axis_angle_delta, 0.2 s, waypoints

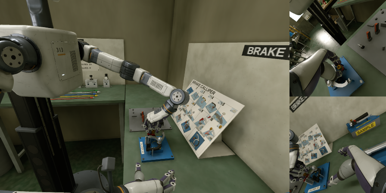R 538 -264 84, 18 91 -36, 98 -20 0, 96, tips 15 -12 123, 21 106 124, 4 106 125, -13 107 122, -28 104 102. L 534 -26 68, -1 0 -100, 100 0 -1, 20, tips 14 -29 124, 24 -65 125, 6 -65 125, -10 -41 58, -22 -41 52. Base. Camera 520 -575 474, -6 93 -37, 100 8 2

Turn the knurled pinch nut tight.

right position: 0.0 0.0 0.0; index: 0.0 0.0 0.0; ring: 0.0 0.0 0.0
left position: 0.0 0.0 0.0; gripper: 2.1; thumb: 0.1 0.0 0.0; index: 0.0 0.1 0.1; middle: 0.0 -0.1 0.0; ring: 0.0 0.1 0.6; little: 0.1 0.2 0.6
base: 0.0 0.0 0.0
